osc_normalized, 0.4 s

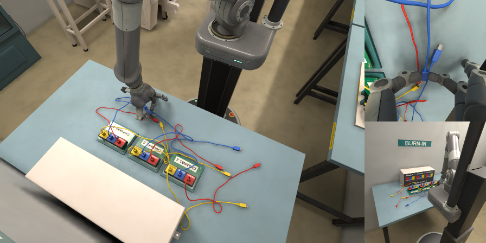R 388 -208 28, -2 18 -98, -100 2 3, 12, tips 0 -20 158, 30 95 176, 0 15 161, -30 101 174. Base. Camera 778 136 839, -44 -20 -87, -43 90 1

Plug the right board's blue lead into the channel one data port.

[-0.090, 0.019, 0.046, -0.014, 0.001, 0.317, 1.00, 0.000, 0.020, -0.012, 0.000, 0.000, 0.000, 0.000, -0.026, -0.013, 0.000, -0.004, -0.003, 0.000, 0.000, 0.000]
